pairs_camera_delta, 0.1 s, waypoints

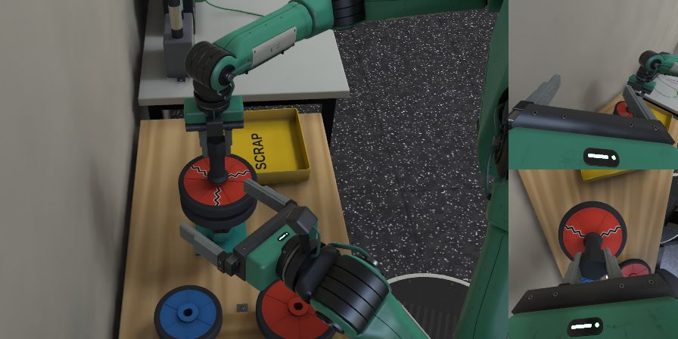R -77 -42 1198, 0 68 73, 100 -6 6, 35. L -44 54 792, -74 -44 51, 67 -47 58, 110. Camera 1125, 0 -69 -73

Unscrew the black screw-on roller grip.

R: position x=+0 y=+0 z=-1 rotation rx=-0.3 ry=-20.6 rz=-21.8 grip=-34 | L: position x=+0 y=+0 z=+0 rotation rx=+0.0 ry=-0.1 rz=+0.0
